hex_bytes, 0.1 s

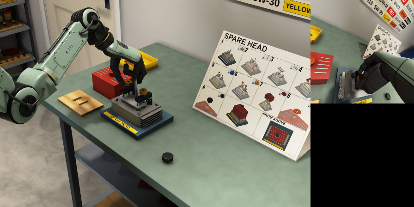R -96 644 1181, 0 100 0, 98 0 22, 20, tips 19 37 148, 31 76 150, 7 76 149, -13 50 69. Base. Camera 785, 0 53 85, 100 0 0

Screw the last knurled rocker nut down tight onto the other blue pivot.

7F58057F77FF7FB63CCD37FC7E37FF80082080180081C800800800800800800800
